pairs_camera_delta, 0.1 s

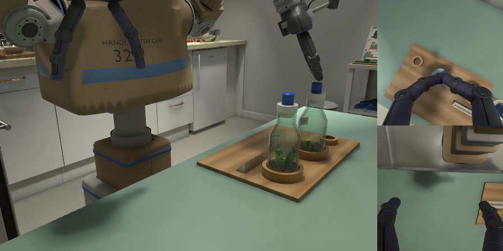R -136 -96 492, 2 95 31, 69 -24 69, 126, tips 0 -74 146, 0 74 147. L 276 -111 664, 43 89 18, -23 30 -93, 1, tips 0 11 144, 0 -7 144. Base. Camera 302, -2 -95 -31

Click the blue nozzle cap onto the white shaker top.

R: position x=+0 y=+0 z=+0 rotation rx=+0.0 ry=+0.0 rz=+0.1 | L: position x=+0 y=+0 z=+0 grip=+36 thumb thumb_x=+0 thumb_y=+16 thumb_z=+2 index index_x=+0 index_y=-20 index_z=+3 | base forward=+0 left=+0 turn_left=+0.0
